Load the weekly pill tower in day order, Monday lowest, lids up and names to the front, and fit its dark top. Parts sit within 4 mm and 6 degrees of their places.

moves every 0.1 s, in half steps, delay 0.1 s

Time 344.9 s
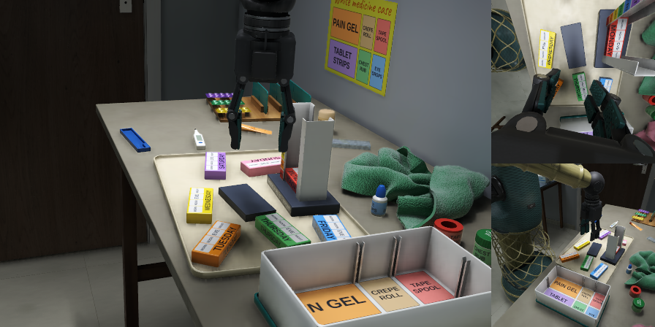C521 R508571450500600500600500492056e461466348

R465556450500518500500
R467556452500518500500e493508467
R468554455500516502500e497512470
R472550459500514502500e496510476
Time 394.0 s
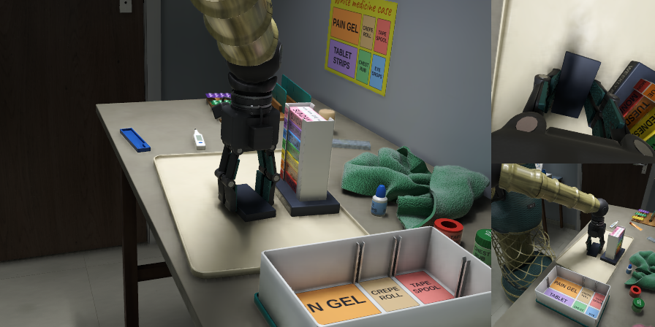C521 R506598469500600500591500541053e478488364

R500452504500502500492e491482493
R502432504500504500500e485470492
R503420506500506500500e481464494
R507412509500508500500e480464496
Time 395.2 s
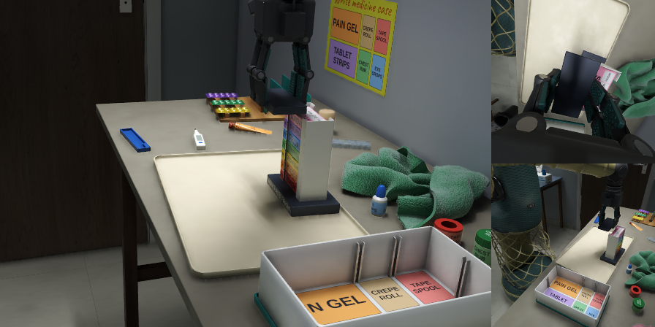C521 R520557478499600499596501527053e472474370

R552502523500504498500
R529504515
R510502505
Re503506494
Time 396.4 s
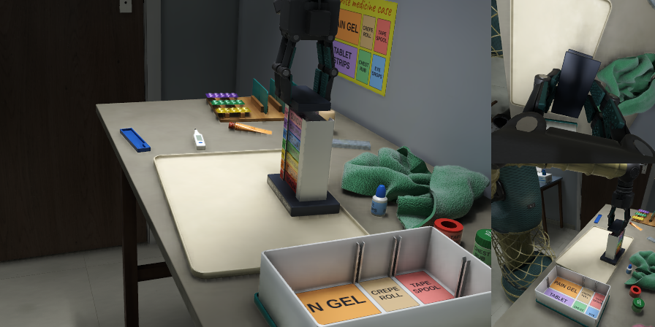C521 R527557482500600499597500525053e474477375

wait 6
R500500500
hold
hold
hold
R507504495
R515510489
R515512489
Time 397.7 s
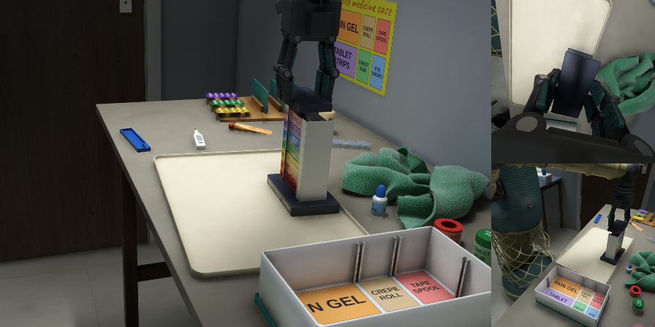C521 R529558480500600499597500525053e474478374

R509510493
R502508496
R500508500
R500510500
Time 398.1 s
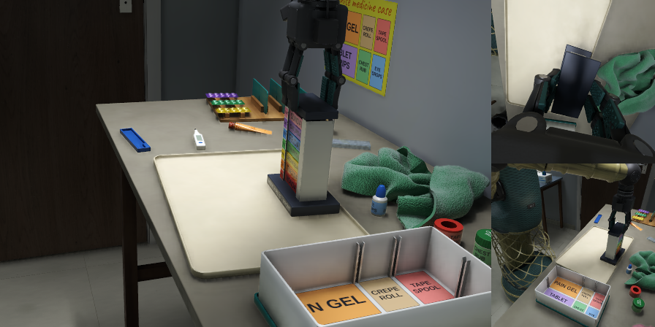C521 R530560479500600499597500525053e475478374

R500510500
R500508500
hold
hold
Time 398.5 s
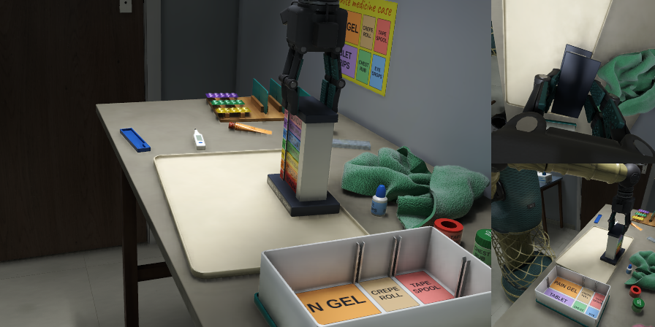C521 R530561479500600499597500525053e475479374

hold
R500514502
R500522502
R500526500
R500528500
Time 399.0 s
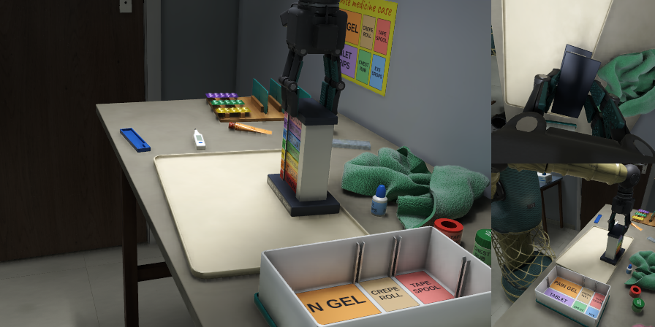C521 R530562479500600499597500525053e475479375

R500530500
hold
hold
R500516500
R500504500e502506496
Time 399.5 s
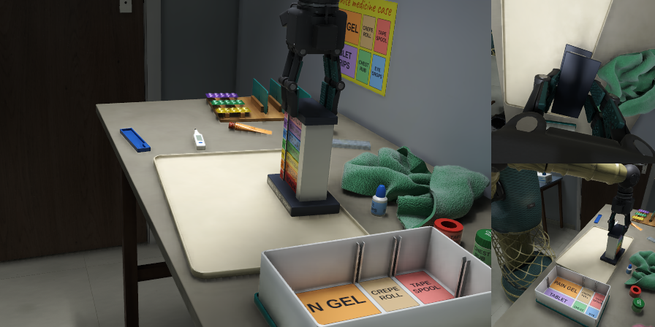C521 R530562479501600500597499525053e475479374

R500500500
R500496500
hold
hold
R500498502
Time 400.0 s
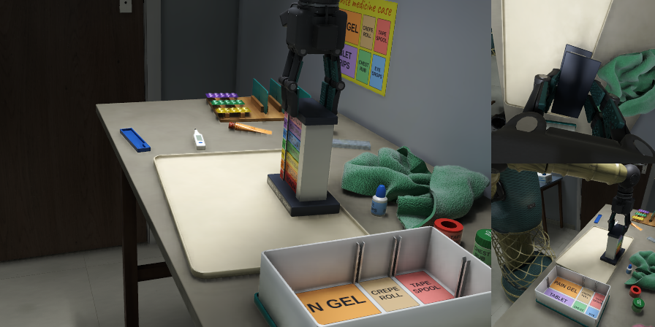C521 R530562479500600499597500525053e475479374

R500502502500500500522
hold
hold
R500500500
R500496500
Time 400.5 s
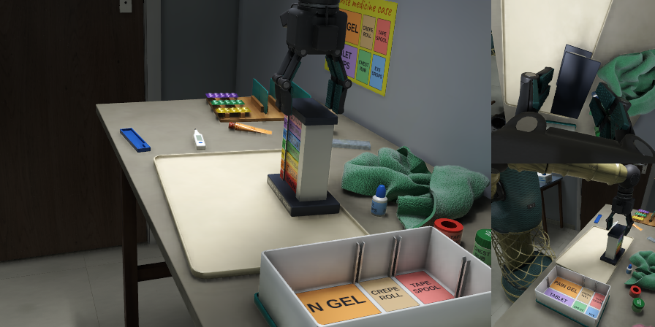C521 R530562480500600499597500525075e475479374

R500482500
R496464500502500498500
R488448495505500490500
R479438490510500481500e469458453
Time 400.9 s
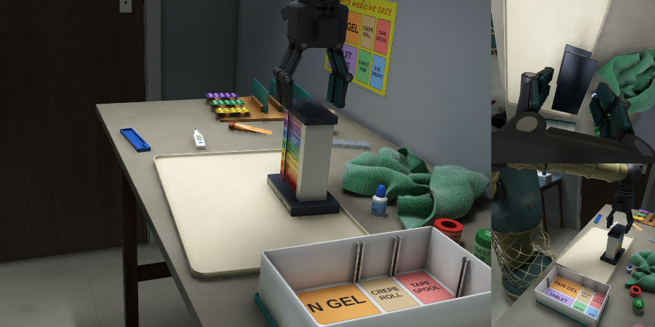C521 R530557479502600501597498525075e473475372

R473436485515500473500e460454434
R470444483517500468500e453452427
R468458483520502466500
R468470483519500468500
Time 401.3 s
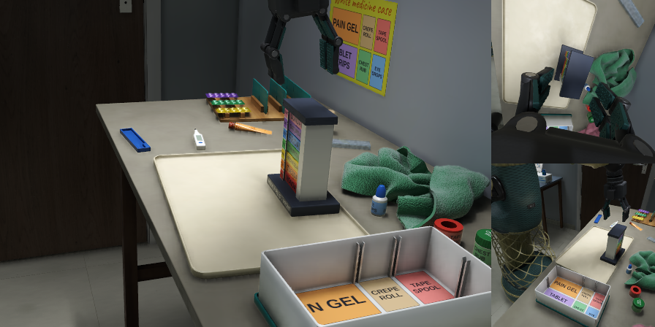C521 R524544476523597512594475523075e463465357

R469480485517500472500
R475488487513500475500
R484494494508500485500
hold
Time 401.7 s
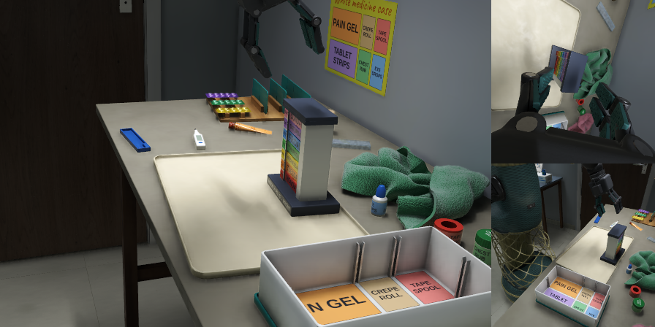C521 R518540473542588522586454519075e455459349

hold
hold
hold
hold
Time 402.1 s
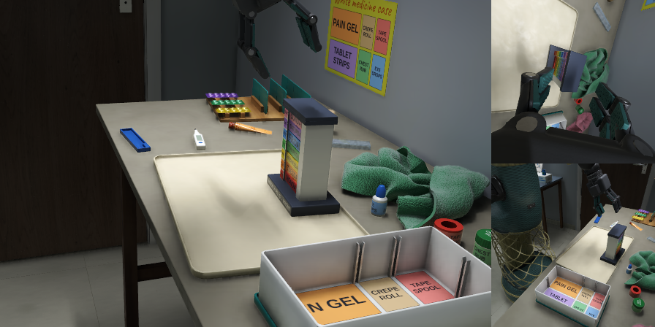C521 R518540473543588523586453519075e455459349

R500500500
hold
hold
hold
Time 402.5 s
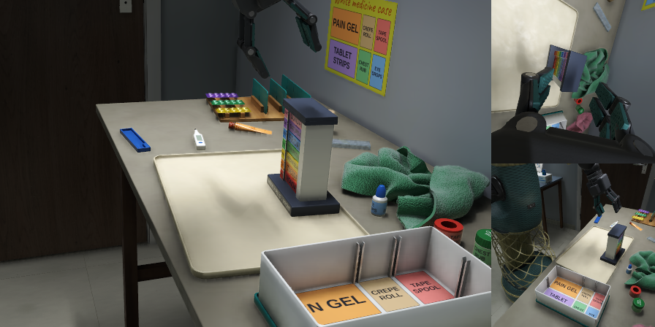C521 R518540473542588523586453519075e455459349

hold
hold
hold
hold
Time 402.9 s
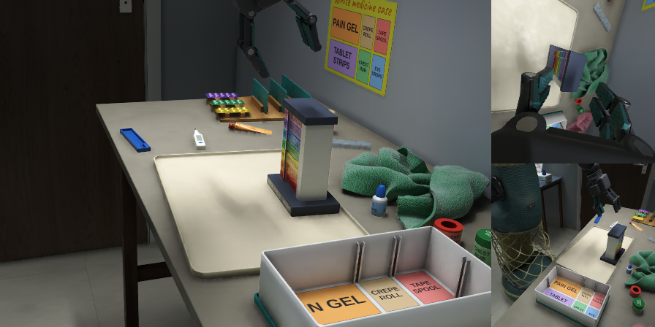C521 R518540473542588523586453519075e455459349

done
